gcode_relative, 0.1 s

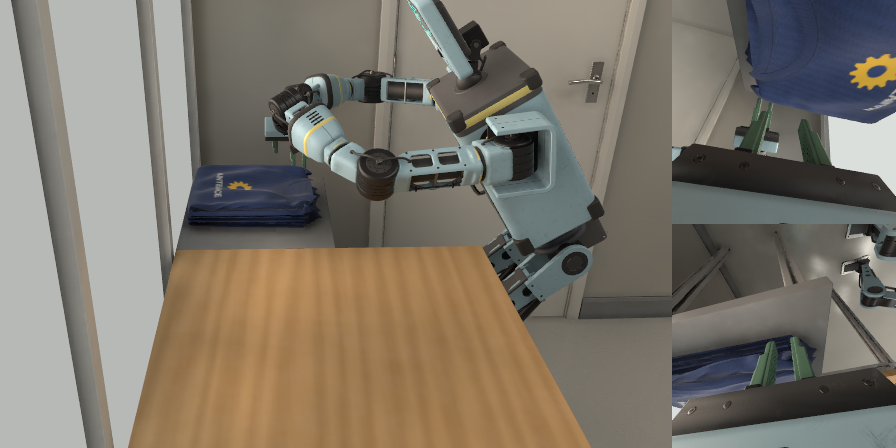R 588 -171 56, -1 42 -91, -100 -3 0, 20. L 627 -31 163, 2 -61 -79, 100 3 0, 42. Base. Camera 610 1840 874, -6 -89 -45, -100 5 3

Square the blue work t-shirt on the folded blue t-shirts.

T1 G91 G1 X0.1 Y-0.1 Z1.1 A0.1 B0.7 C0.0 S20.4
